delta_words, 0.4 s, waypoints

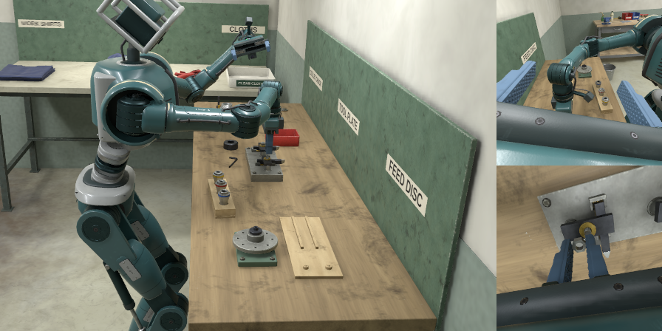R 97 658 1838, 1 100 -1, -6 1 100, 18. L 25 359 2010, 6 7 -100, -96 28 -4, 110. Base. Camera 758, 1 36 93, 100 -4 0

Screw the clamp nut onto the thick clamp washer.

R left 3 down 7 away 13 ccw 5 close 9 L near 1 B500500500
